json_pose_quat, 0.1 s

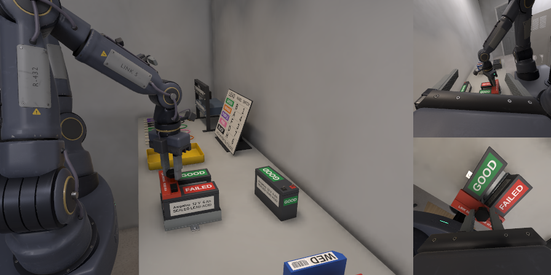R 344 -32 134, -1 0 -100, 56 -83 0, 32. L 322 243 391, 10 -99 -7, -92 -6 -39, 110. Camera 209 -689 484, 32 88 -35, 93 -36 -4
{"right": {"position": [0.344, -0.032, 0.134], "rotation": [0.001, -0.957, -0.292, 0.002], "gripper": 0.032}, "left": {"position": [0.322, 0.243, 0.391], "rotation": [0.348, 0.432, -0.590, 0.587], "gripper": 0.110}}

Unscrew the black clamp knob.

{"right": {"position": [0.344, -0.032, 0.135], "rotation": [0.002, -0.924, -0.382, -0.001], "gripper": 0.018}, "left": {"position": [0.323, 0.244, 0.391], "rotation": [0.347, 0.431, -0.591, 0.587]}}
